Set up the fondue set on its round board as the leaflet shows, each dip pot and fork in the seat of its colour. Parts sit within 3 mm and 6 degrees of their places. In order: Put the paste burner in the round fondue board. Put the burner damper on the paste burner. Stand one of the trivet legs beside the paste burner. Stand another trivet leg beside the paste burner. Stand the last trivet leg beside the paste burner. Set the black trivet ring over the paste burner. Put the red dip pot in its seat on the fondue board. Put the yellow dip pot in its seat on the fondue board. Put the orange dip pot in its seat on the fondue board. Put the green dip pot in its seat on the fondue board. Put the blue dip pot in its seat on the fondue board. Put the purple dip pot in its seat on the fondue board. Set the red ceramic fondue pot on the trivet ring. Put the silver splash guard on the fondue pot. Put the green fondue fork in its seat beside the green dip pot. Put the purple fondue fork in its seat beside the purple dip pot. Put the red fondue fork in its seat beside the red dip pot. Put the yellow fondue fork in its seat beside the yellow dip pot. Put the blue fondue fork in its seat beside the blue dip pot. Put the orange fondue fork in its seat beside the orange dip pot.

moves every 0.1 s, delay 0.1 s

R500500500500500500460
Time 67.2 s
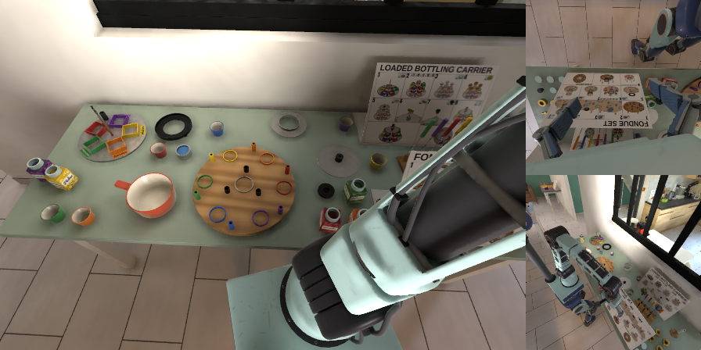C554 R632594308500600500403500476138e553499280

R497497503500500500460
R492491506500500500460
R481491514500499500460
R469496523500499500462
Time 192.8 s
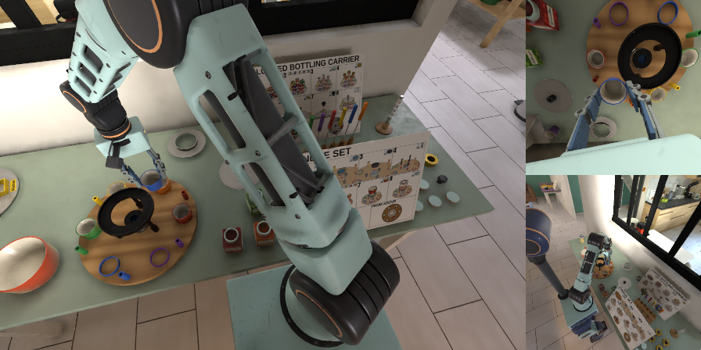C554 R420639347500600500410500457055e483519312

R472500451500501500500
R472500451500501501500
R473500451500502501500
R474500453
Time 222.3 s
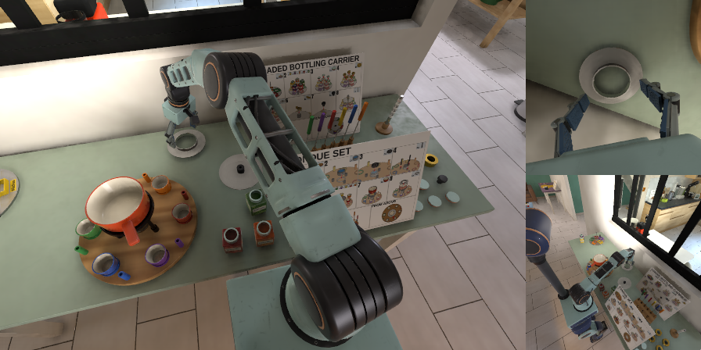C554 R424669419479597512451500413110e489563349

hold
R501508500
R502516500
R502518500
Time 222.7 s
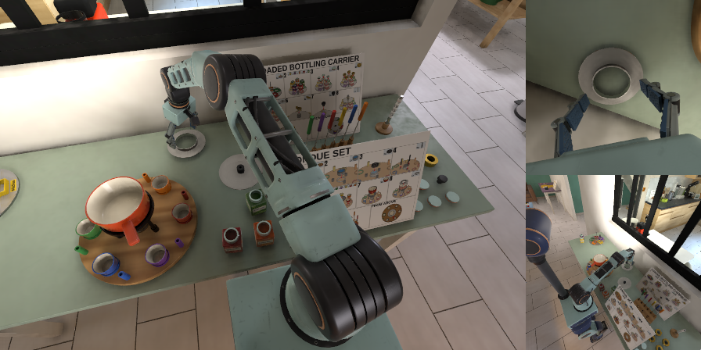C554 R424673419479597512451500413110e488566349

R501513501
R500507500
hold
hold
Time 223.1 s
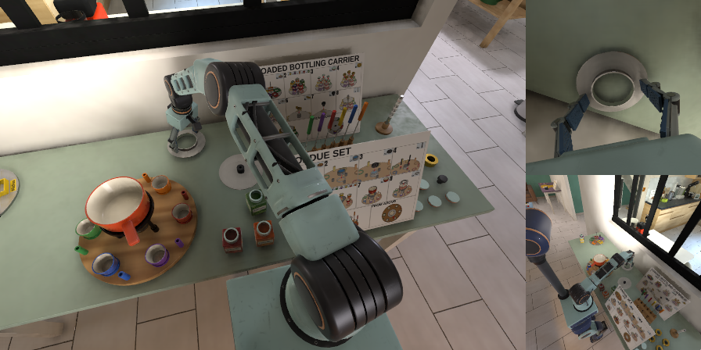C555 R424677419479597512451500413110e488568350

R500499500500500500460
R500500501500500500460
R500500501500500500460
R500500500500500500460
R500500499500500500460
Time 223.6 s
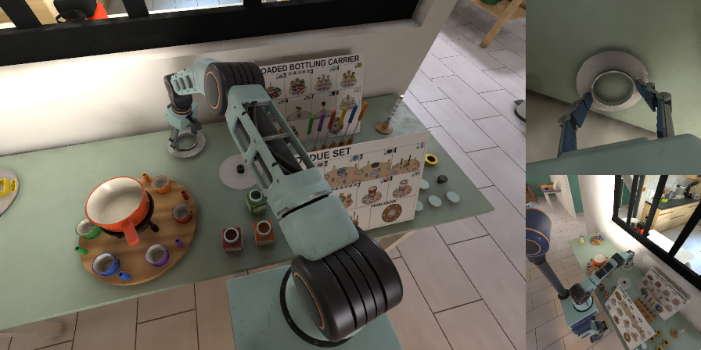C554 R424676419479597512451500413090e488568350

R500500500500500500490
R500499500500500500490
R500496500500500500490
R500490500
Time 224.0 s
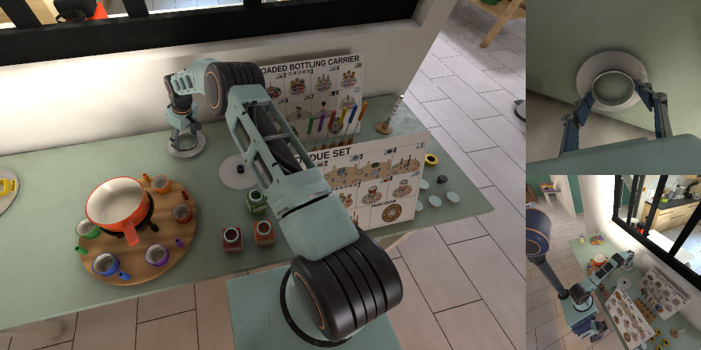C554 R424676419479597512451500413089e488568350

R500476500
R500463499
R499453495
R498448492e509466492
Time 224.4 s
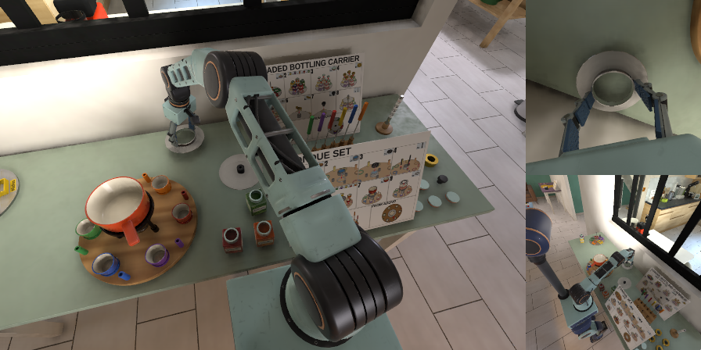C555 R424667419478597512451500413089e489561349

R497447488e509464489
R497449483
R494451476
R493457469
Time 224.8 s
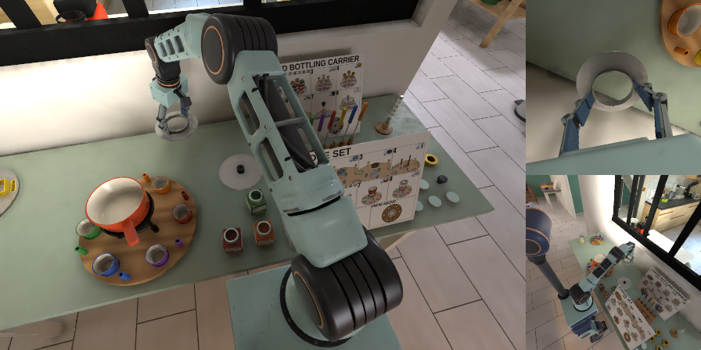C555 R423645414478597513451500413089e493545343

R490462462
R490470457
R488478452499499500500
R488486449
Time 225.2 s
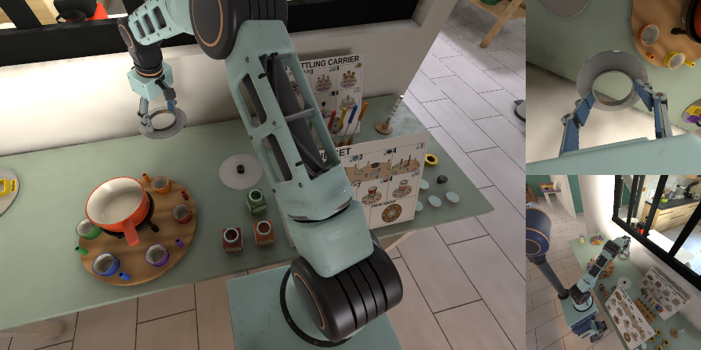C555 R419629398478597513451500413089e494529333

R488493449
R488498448
R488500448
R488500448
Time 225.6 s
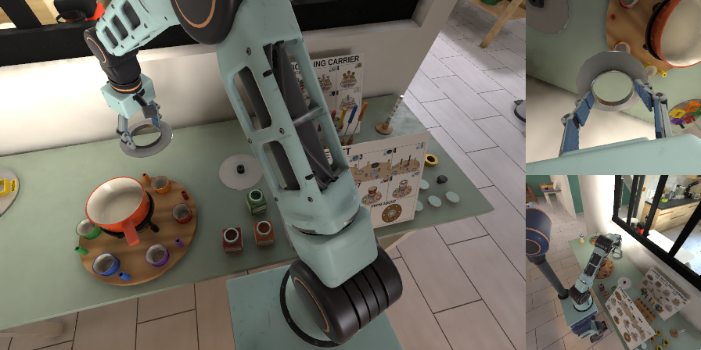C555 R414625376478597512451500413089e494519321

R487500448
R487501448
R488502448
R489502452
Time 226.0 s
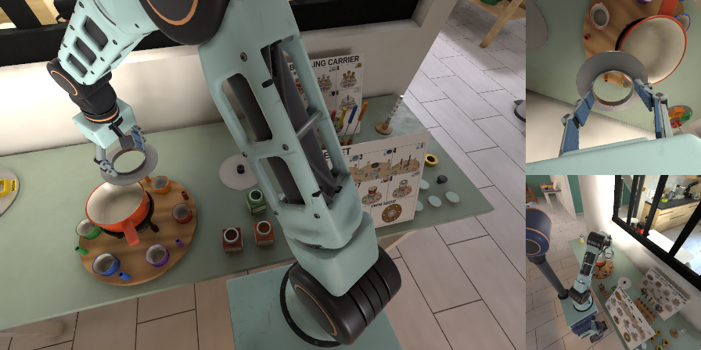C554 R408626350478597512451500413089e490512308

R490503459
R492504465
R495505477
R497504486
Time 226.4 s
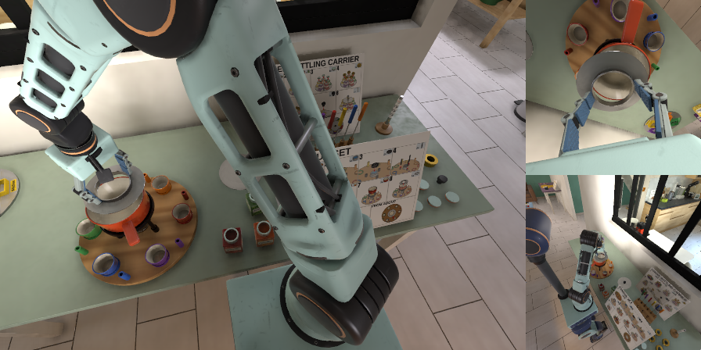C554 R404627335478597512451500413089e488510302

R499502494
hold
hold
hold
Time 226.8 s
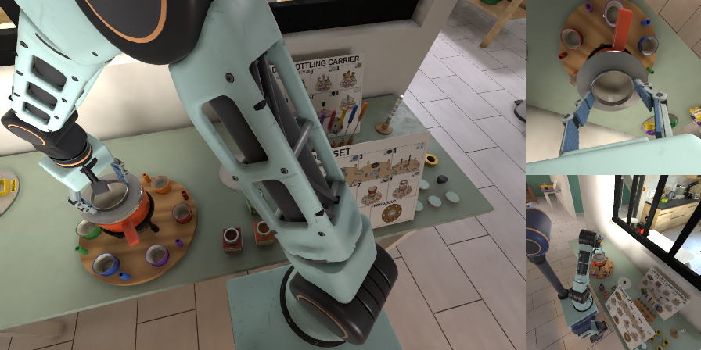C554 R403629331478597511451499413089e487510301

R500500500
hold
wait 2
R499502501
R498506501
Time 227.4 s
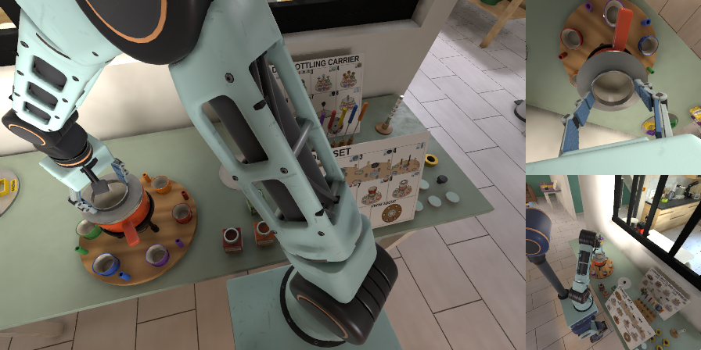C554 R403629331478597511452499413089e487510301

R498508501
R500508501
R500507500
R500506500
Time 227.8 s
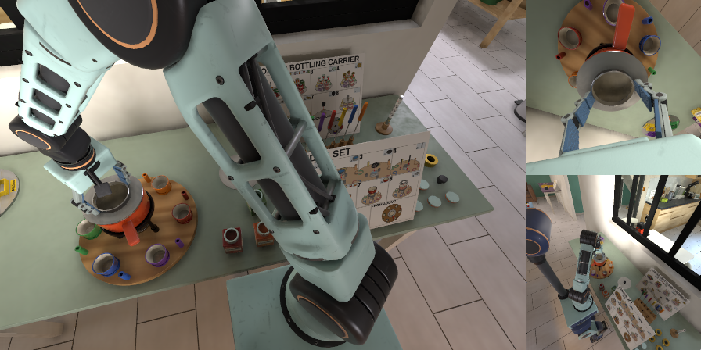C554 R403633331478597511451499413089e486512302

R500504500
hold
R500500499
hold
R500500499499499500514
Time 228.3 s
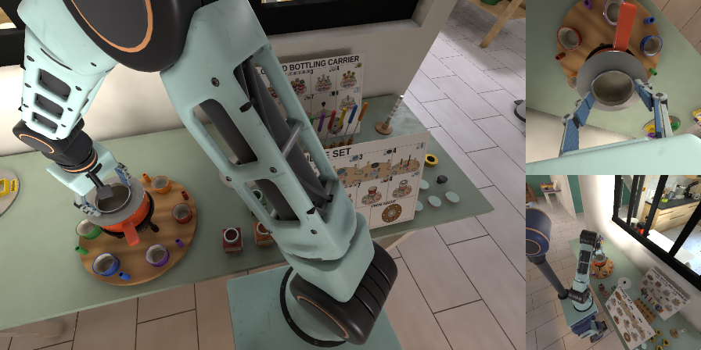C554 R403634331478597512451500413089e485512302

hold
R500500500500500500500
hold
R500499500
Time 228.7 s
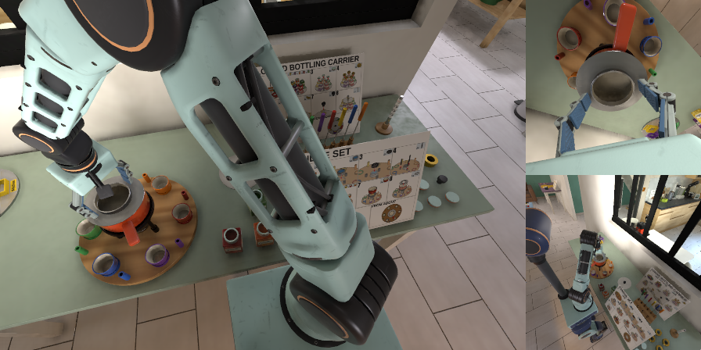C554 R403634331478597511452500412103e485512303

R500494500
R501487501500500500460
R509481505500500500460
R520480510499500500460
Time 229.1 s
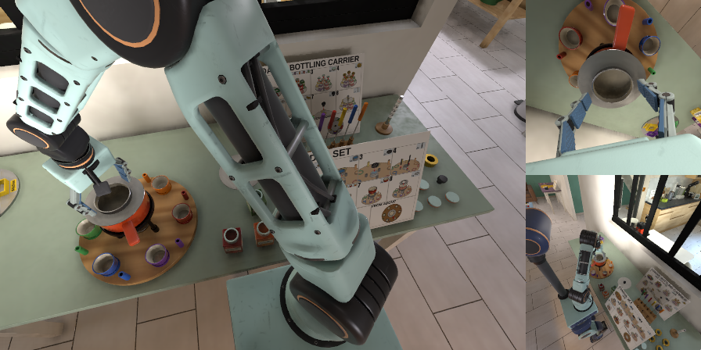C554 R403630331478597511452500412098e486511302

R533483517499498499460
R542488521499497498460
R547491524498497498463
R547494523498497498500
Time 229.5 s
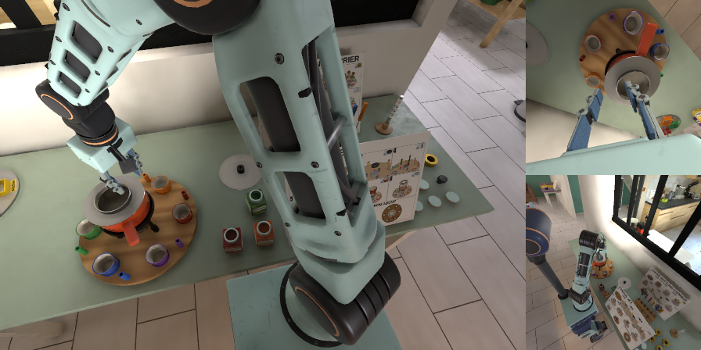C554 R419623339479597510455499411044e497506302

R547497524498496497500
R548498524498496497500
R548499524498497497500
R548498524499497497500
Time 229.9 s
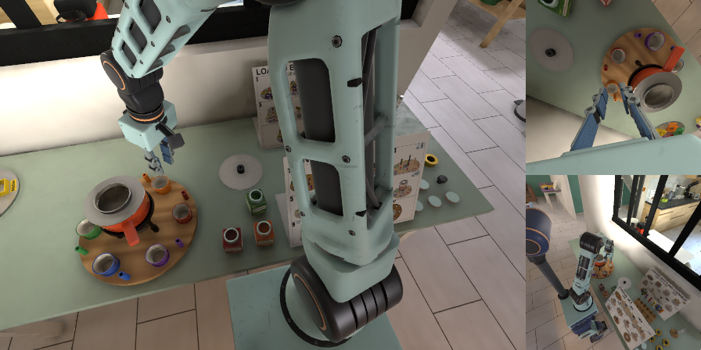C555 R439622350482598506459498409028e508503302

R548499524499496497500
R548499525499496497500
R548499524498496497500
R547498524499496497500
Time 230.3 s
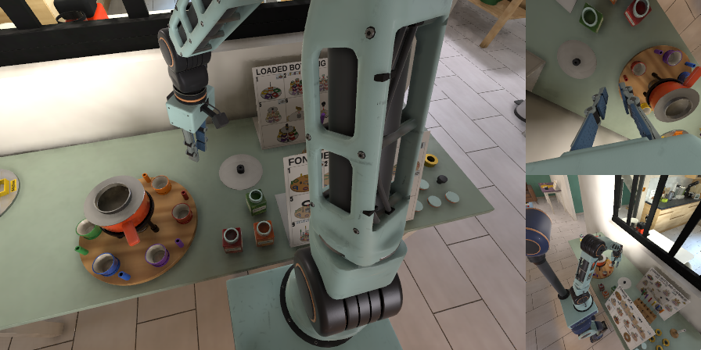C554 R460621360485599503465498406028e516502303

R548499524499497497500
R548499525499497497500
R547499524499496497500
R548499524499496496500
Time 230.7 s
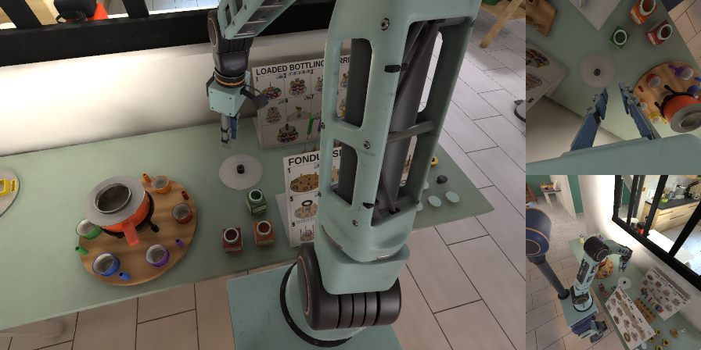C554 R481621371489599501470497405028e522502306

R548498524499497497500
R548499524499497497500
R548499524499496497500
R547499524499496497500
